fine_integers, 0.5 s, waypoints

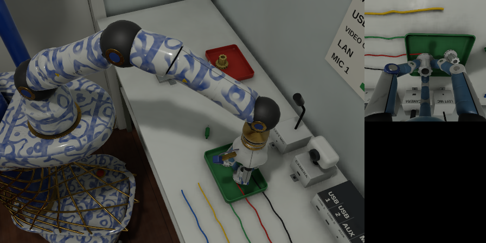R 626 -157 72, 0 0 -100, 8 100 0, 24, tips 0 -20 146, 17 11 146, -17 10 146. Base. Camera 471 -611 888, -2 60 -80, 100 6 2
62591,-15659,7158,-1319,-31364,-20,2404,0,-2012,14638,1742,1067,14608,-1690,974,14641,0,0,0

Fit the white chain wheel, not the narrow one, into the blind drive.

57878,-7331,11089,-1305,-31333,-31,881,0,-1057,14184,693,339,14046,-438,212,13983,-2,1,1
